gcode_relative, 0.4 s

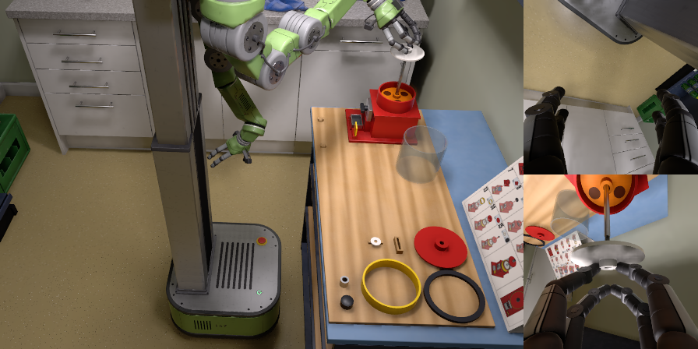R 583 168 1190, 68 -40 -61, 51 86 1, 20, tips 18 -21 147, 18 15 147, -18 5 146, -18 -7 146. L -2 258 611, -44 24 -87, -80 -55 25, 126, tips 18 74 147, 18 -74 147, -18 -74 147, -18 74 147. Base. Camera 176 -1187 1939, -2 71 -70, 100 4 1

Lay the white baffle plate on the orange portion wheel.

T1 G91 G1 X0.9 Y-1.8 Z-9.1 A0.0 B0.0 C0.0 S5.2
